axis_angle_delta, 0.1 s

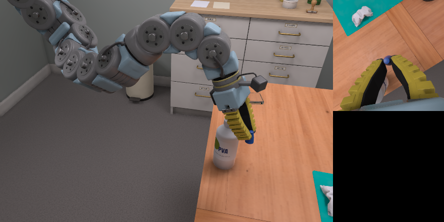R 475 -579 959, 23 -42 -88, -88 -48 0, 9. Base. Camera 35 -964 1416, 40 71 -58, 87 -49 0

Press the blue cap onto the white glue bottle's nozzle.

position: 1.1 4.5 2.4; rotation: 0.76 0.25 0.59 0.9; gripper: 0.3
base: 0.0 0.0 0.0
